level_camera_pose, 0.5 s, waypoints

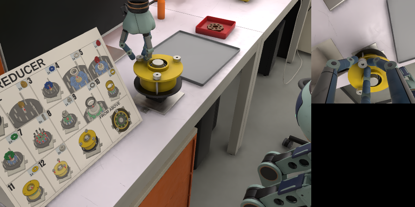R -49 518 908, 0 100 1, 100 0 4, 24, tips 0 -22 146, 13 12 144, -9 18 144. Base. Camera 657, 0 61 79, 100 0 0
R488629477500600501600500504024t500500500i500500500m500500500 B500500500

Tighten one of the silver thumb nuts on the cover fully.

R488624477500600501600500506026t500498500i500500499m498500500
